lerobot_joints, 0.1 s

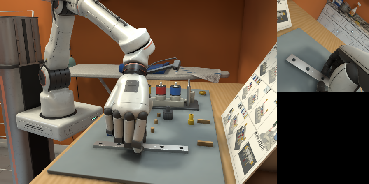R joints 17 22 94 -55 54 62, 662 -281 7, 1 0 -100, 36 -93 0, 12, tips 24 38 154, 26 82 157, 9 61 105, -14 58 93, -30 56 84. Torso joints 368. Base. Camera 957 -792 320, -48 84 -26, 87 50 -1
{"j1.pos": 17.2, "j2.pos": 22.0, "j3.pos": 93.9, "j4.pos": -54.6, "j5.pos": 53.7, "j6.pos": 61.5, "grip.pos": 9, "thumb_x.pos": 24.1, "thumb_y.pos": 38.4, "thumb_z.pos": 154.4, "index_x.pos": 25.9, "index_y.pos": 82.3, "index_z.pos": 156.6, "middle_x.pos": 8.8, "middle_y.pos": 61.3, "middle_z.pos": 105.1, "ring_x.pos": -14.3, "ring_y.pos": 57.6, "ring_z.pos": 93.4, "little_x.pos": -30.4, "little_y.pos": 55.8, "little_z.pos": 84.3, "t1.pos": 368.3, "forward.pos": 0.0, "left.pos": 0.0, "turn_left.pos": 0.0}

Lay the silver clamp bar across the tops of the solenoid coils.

{"j1.pos": 17.1, "j2.pos": 22.1, "j3.pos": 94.1, "j4.pos": -54.5, "j5.pos": 53.8, "j6.pos": 61.4, "grip.pos": 0, "thumb_x.pos": 26.1, "thumb_y.pos": 58.4, "thumb_z.pos": 147.3, "index_x.pos": 28.9, "index_y.pos": 67.3, "index_z.pos": 147.6, "middle_x.pos": 8.8, "middle_y.pos": 61.3, "middle_z.pos": 101.1, "ring_x.pos": -14.3, "ring_y.pos": 57.6, "ring_z.pos": 89.4, "little_x.pos": -29.3, "little_y.pos": 55.8, "little_z.pos": 81.3, "t1.pos": 368.1, "forward.pos": 0.0, "left.pos": 0.0, "turn_left.pos": 0.0}
